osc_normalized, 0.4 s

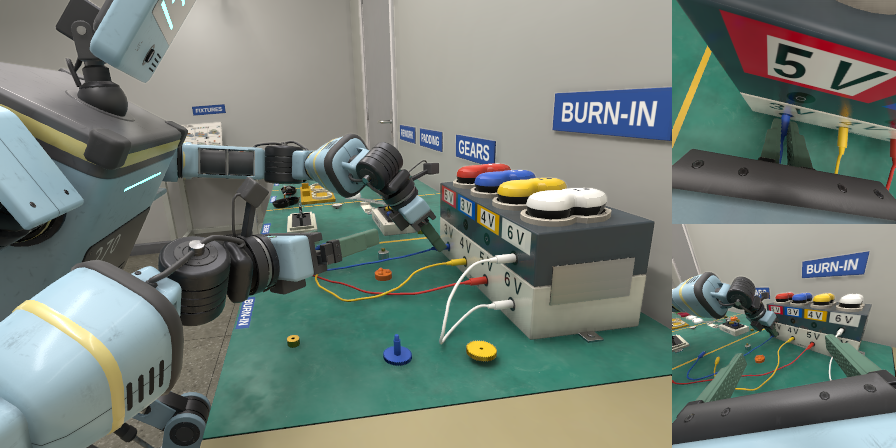R 489 -183 155, 79 62 -7, 62 -76 19, 110. L 715 56 39, 56 0 -83, 1 -100 0, 10. Base. Camera 448 -706 333, 7 96 -29, 99 -10 -8

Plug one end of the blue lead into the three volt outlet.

[0.000, 0.000, 0.000, 0.000, 0.000, 0.000, -1.00, 0.055, 0.004, 0.002, 0.000, 0.000, 0.000, 1.00, -0.002, 0.002, 0.001]
